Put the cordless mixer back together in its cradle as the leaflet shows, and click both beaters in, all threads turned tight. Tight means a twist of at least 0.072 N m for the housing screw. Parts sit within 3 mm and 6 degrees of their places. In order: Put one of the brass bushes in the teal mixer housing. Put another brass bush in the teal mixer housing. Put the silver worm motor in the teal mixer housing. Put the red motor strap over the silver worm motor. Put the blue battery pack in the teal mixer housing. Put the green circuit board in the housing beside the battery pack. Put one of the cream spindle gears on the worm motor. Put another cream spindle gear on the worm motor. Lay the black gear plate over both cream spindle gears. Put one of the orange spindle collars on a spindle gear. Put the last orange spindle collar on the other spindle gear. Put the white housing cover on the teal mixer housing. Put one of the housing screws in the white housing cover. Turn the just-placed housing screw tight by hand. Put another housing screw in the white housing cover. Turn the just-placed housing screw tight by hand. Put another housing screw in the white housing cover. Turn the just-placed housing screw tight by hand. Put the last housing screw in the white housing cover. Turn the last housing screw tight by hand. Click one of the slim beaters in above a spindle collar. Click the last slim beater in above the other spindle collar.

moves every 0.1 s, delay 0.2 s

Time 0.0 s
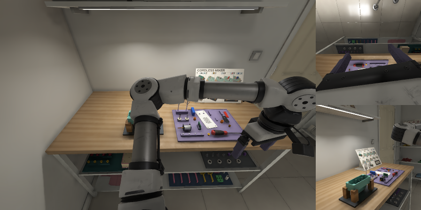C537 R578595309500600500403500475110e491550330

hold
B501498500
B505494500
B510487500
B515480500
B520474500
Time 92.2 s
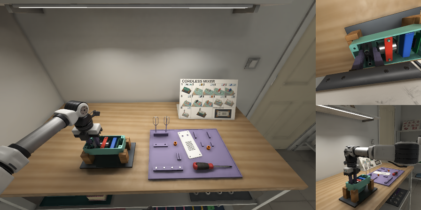C537 R417635343501600498600499502027e406572255

R500501499499499499505
R500501500500500500500
hold
hold
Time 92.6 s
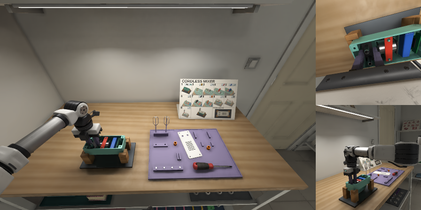C537 R417635343501600498600499503027e406572255

hold
R500495500
R500484500
R500476500
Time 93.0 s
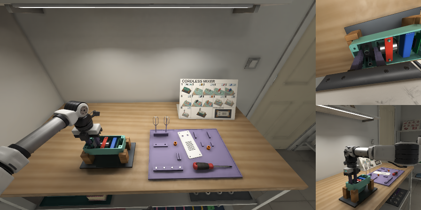C537 R417635343501600498600499503032e406572255

R500473500
R500478500
R499488500
R500497500
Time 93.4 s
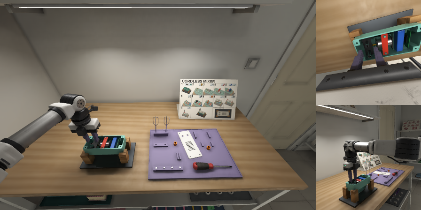C537 R417626343501600498600499503032e407568255

hold
hold
R507492501
R516484502
R534486505
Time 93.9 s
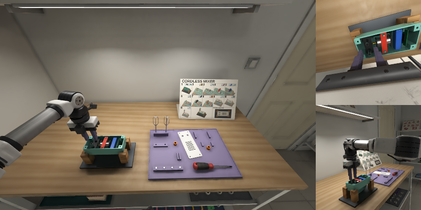C537 R417624343501600498600499503032e407565255

R551494507
R561503509
R563508509
R564512509500500500500
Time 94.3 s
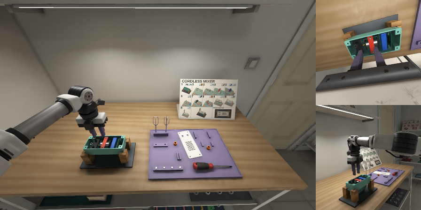C537 R431619345501600498600499503032e408563259

R564514509501500500500
R564515509
R563515509e516505542
R563515509e519507544
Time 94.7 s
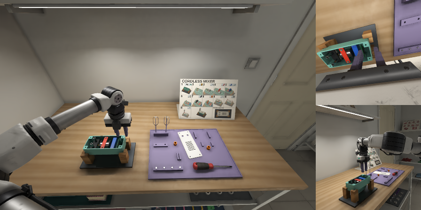C537 R458624349500600498600500503032e411562273

R564516508501500500500e523506545
R563516509e528504546
R563516509e533507547
R562518509
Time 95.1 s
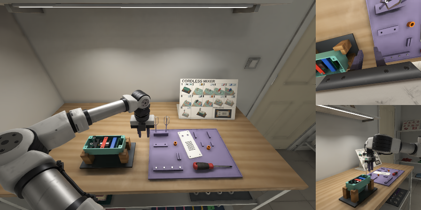C537 R484630352500600499600500503032e420563291

R561521508
R556526507
R547529506501500500500
R530526504
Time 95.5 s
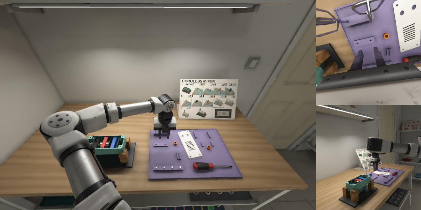C537 R511638356500600499600500503032e435567311

R514520503
R504511501
hold
R500500500
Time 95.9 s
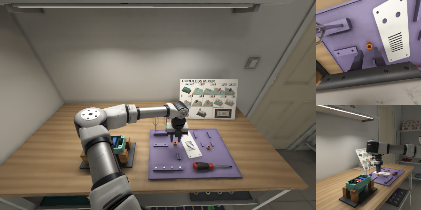C537 R525649358499600499600501503032e446573320

hold
R500501500
R500507499
R500514499499500500500
R501514499
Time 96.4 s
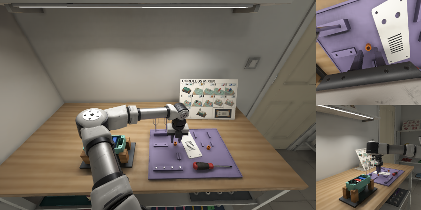C537 R525650358500600500600500503032e446573320

R501510500
R500505500
hold
hold
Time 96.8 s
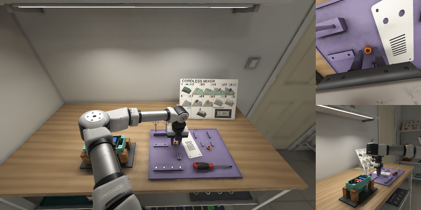C537 R525655358499600499600501503032e446575321

R500500500500500500468
hold
hold
hold
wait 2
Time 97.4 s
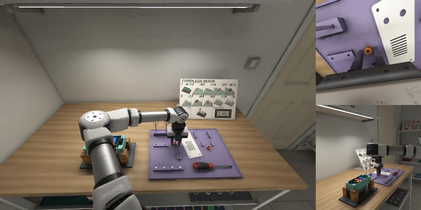C537 R525655358499600499600501503022e446576321

hold
hold
R499489500
R495476499500499500500
R483465498500498500500
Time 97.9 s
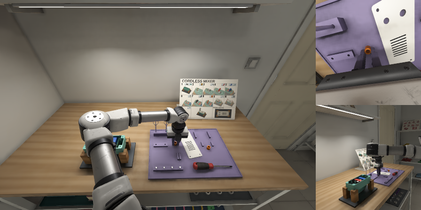C537 R525655358499600499600501503018e446576321

R469460496500497500500
R455462495500496500500e467482470
R446468494499495500500
R441475494499494500500
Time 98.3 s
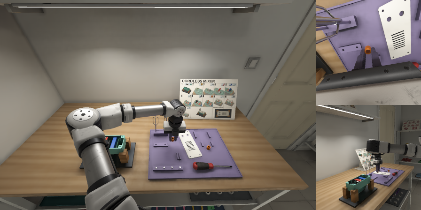C537 R518642357500600499600500506018e440568316

R438480494500494500500
R437484493500494500500
R437485493499494501500
R437486494499494501500
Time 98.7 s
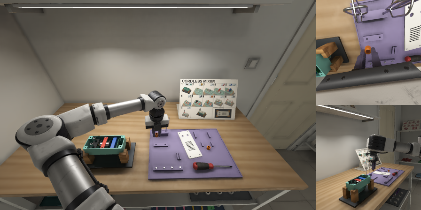C537 R494631355500600499599500514018e424563298

R438486494500493500500
R437486493500493500500
R437486493500494501500e487500464
R437487493500494501500
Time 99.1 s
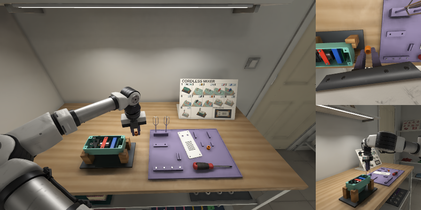C537 R468624352500600499597500523018e414560280

R437489493500494500500
R437492494500495500500
R440496494500496501500
R451504495500497501500
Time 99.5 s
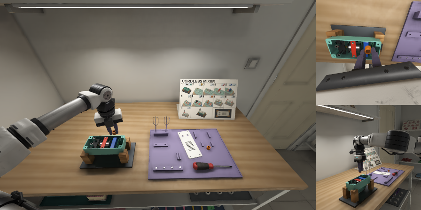C537 R441619349500600499595500532018e409560264

R465510496500497500500
R480513498
R491512500
R498507500
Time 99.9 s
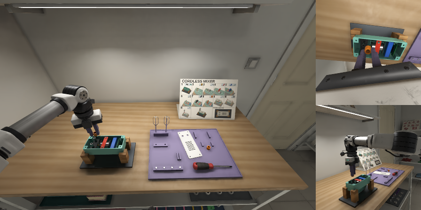C537 R419621346501600499593500537018e408563257

hold
R500500500
hold
hold
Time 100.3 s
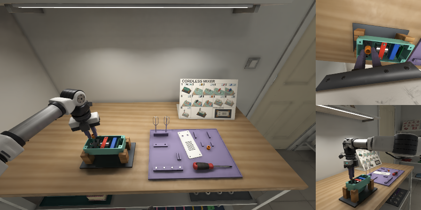C537 R418623346500600499593500537018e407564257

R500502500
R500504500
R500504500
R500503500
R500504500
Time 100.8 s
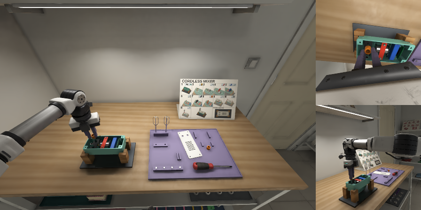C537 R418624346500600499593500537018e407564257

R500505500
R500505500
R500505500
R500505500
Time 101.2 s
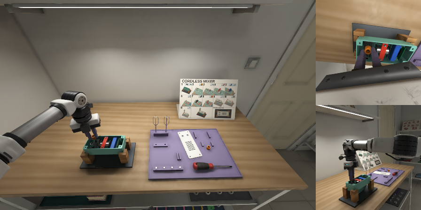C537 R418626346500600499593500537018e407565257

R500505500
R500505500
R500505500
R500505500
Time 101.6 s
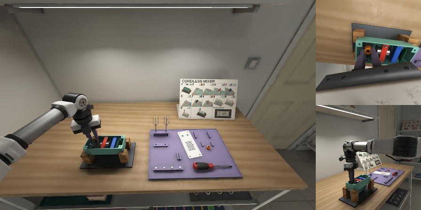C537 R418628346500600499593500537018e407566257

R500505500
R500505500
R500505500
R500505500
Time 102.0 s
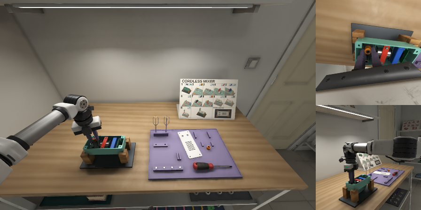C537 R418630346500600499593500537018e407567257

R500505500
hold
R500501500
hold
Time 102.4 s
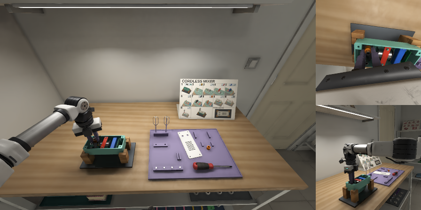C537 R418632346500600499593500537018e407568257

hold
R500501500500500500510
R500501500500500500505
hold
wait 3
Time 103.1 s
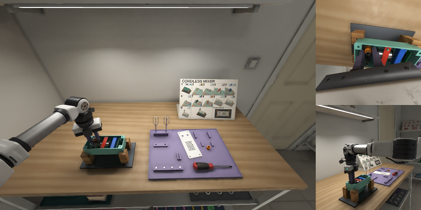C537 R418632346500600499593500537025e407568257

R500496500
R500488500
R500482500
R500480500
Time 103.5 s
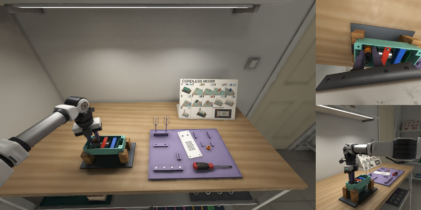C537 R418630346500600499593500537023e407567257

R500485500
R500492500
hold
hold
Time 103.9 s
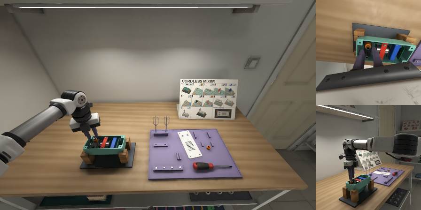C537 R418624346500600499593500537023e407564257

hold
R509496501500500500509
R522492501
R540494502
R554499502
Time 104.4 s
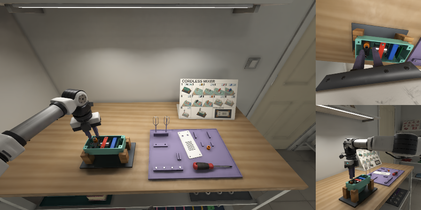C537 R420623346500600499593500537023e408564257

R562503503
R565506503e506501527
R566508503
R566509503
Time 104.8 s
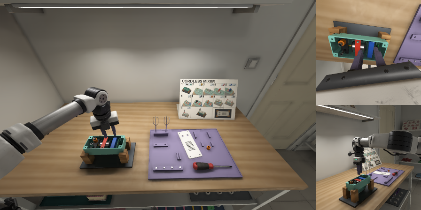C537 R443623347500600499593500537032e409561263

R566509503
R567509503
R566509503
R566509503
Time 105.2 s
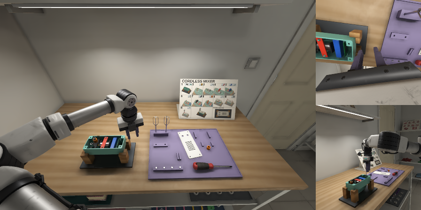C537 R471626349500600499593501537032e413561277

R566509503
R566509503e534504547
R566509503e538506546
R566508503
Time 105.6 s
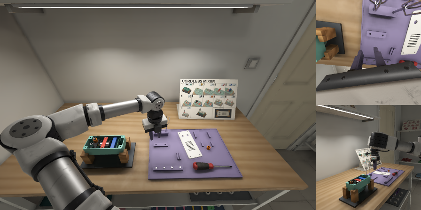C537 R502631350500600499593501537032e428561302

R566508503
R566509502
R567509502
R566510503
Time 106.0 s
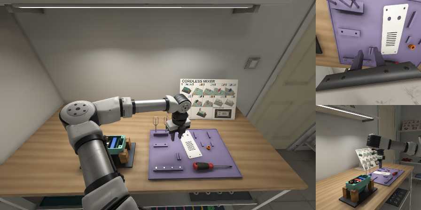C537 R530634352499600499593501537032e448562320

R565512503
R563516502
R558521502
R549524502
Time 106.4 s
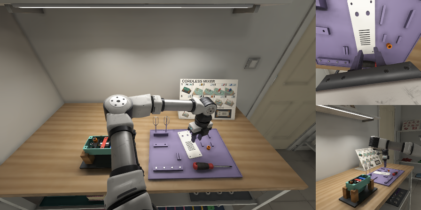C537 R554639353499600499593501537032e466565329

R531523502
R514519502
R503510502e502509501
R500503500e498505500
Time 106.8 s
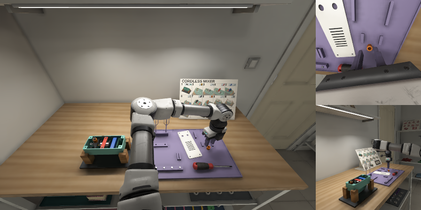C537 R572648353499600499593501537032e485571335

R500500500
hold
R500501500
R499507501
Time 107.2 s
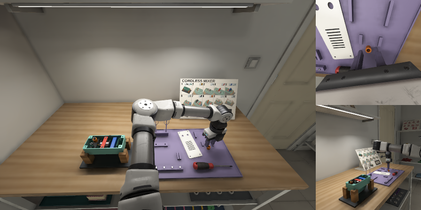C537 R572649353500600499593501537032e486573335

R499513501
R499513501
R500510500
R500505500
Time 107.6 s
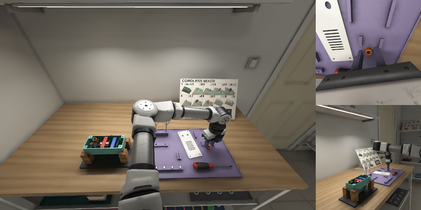C537 R572653354500600499593501537032e486574335

hold
hold
R500500500500499500468
hold
hold
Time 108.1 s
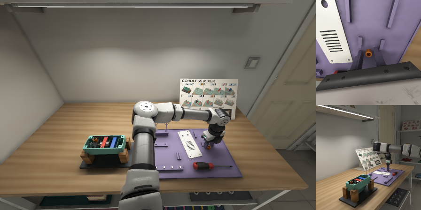C537 R572655354500600499593501537032e487576335

hold
hold
hold
hold
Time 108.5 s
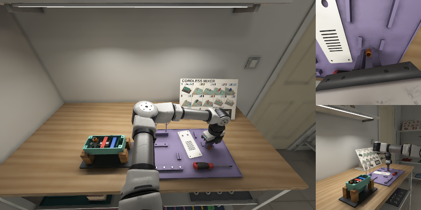C537 R572655354500600499593501538018e487576335

hold
R495491499500501500500
R487483499500502500500
R470478498500503500500
R453479496500504500500
R442480495500506500500
